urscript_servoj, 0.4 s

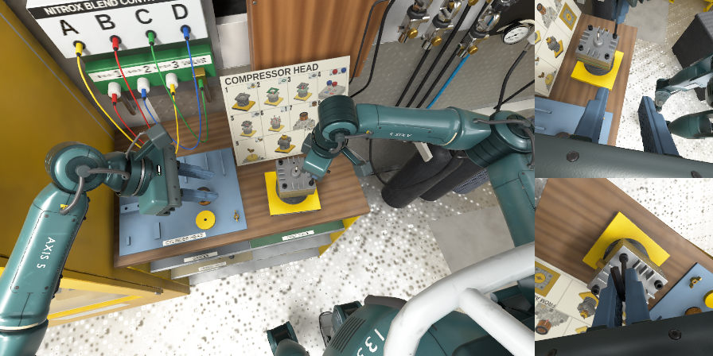R joints 89 18 -82 94 -91 97 -150, 447 -20 207, 2 1 -100, -71 71 0, 5. L joints 87 70 -68 104 -50 81 -53, 419 220 328, -1 -71 -71, -100 2 -1, 34. Torso joints 482. Base. Camera 190 168 807, 41 -11 -91, -26 -97 0
servoj([1.5531, 0.3110, -1.4300, 1.6334, -1.5920, 1.6938, -2.6097]) # right
rq_move(242) # right
servoj([1.5106, 1.2136, -1.1827, 1.8161, -0.8748, 1.4189, -0.9253]) # left
rq_move(177) # left
set_torso([0.482])
set_base([0.000, 0.000, 0.0000])

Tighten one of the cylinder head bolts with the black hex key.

servoj([1.5450, 0.3115, -1.4359, 1.6347, -1.6002, 1.6861, -2.6088]) # right
rq_move(255) # right
set_base([0.000, 0.000, 0.0005])
